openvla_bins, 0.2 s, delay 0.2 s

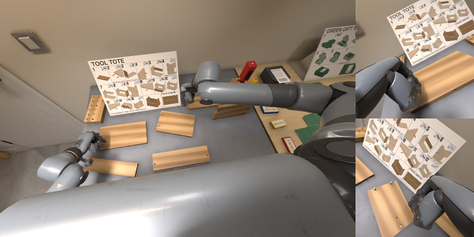R 38 -70 642, -5 72 70, -38 -66 65, 0, tips 23 44 81, 24 47 124, 6 44 75, -13 40 67. L -370 113 663, 21 24 95, 16 95 -27, 0, tips 28 -41 82, 24 -48 124, 6 -44 75, -13 -40 67. Base. Head -9 62. Camera 698, 0 -46 -89

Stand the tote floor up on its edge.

100 151 134 149 117 130 0 128 128 128 128 128 128 128 128 128 128 128 128 112 132 126 130 127 120 0 127 128 129 128 129 128 128 128 128 128 128 128 128 128 128 128 128
